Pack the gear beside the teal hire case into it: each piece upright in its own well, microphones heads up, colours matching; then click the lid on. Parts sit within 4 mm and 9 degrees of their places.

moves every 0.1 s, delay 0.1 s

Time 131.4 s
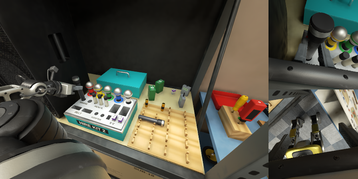C535 R566549246500600500573500431110e610511190 L417587376528553580595500468024e384540265 E543535

L501500500
L501500500
L501501500
L502504500
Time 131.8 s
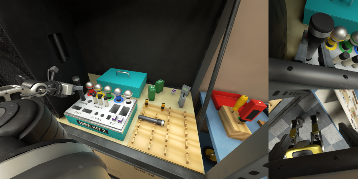C535 R566549246500600500573500431110e610511190 L418588376528553580595500467024e384540265 E543535

L501508500
L500514500
L500523500
L501529500
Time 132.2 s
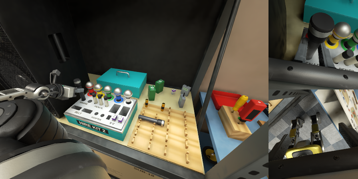C535 R566549246500600500573500431110e610511191 L418595377528553580595500467024e385543266 E543535

L501531499
L500527499
L500518500
L500509500
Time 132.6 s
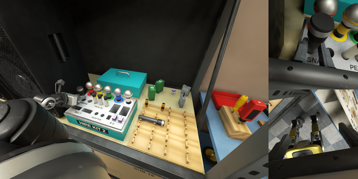C535 R566549246500600500573500431110e610511190 L418606376528553580595500467024e385548268 E543535

hold
hold
hold
L500500499500500500510
L500500500500501500508
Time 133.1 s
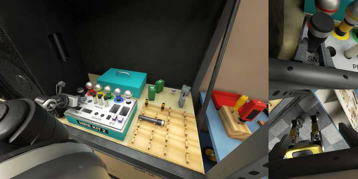C535 R566549246500600500573500431110e610511190 L418607376528553580595500467034e385549269 E543535

hold
hold
L500498498
L499494496
